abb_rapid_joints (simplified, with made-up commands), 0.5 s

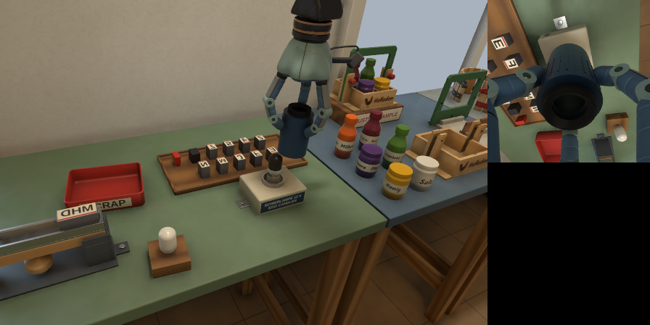R joints -30 30 96 -5 48 -122, 442 267 174, 1 1 -100, -91 42 0, 48, tips 0 -33 146, 28 18 146, -25 16 145. Torso joints 282. Base. Camera -115 437 453, 83 -12 -55, -10 -99 6
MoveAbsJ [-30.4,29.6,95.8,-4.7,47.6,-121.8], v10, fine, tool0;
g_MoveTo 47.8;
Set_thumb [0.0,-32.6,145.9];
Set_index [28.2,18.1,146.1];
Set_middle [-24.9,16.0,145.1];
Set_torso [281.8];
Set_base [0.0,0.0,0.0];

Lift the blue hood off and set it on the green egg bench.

MoveAbsJ [-23.1,28.3,102.2,-4.2,42.2,-75.6], v150, fine, tool0;
g_MoveTo 32.9;
Set_thumb [0.0,-1.8,131.9];
Set_index [-6.9,-8.4,122.1];
Set_middle [7.1,-3.0,125.1];
Set_base [-0.2,-0.2,0.0];
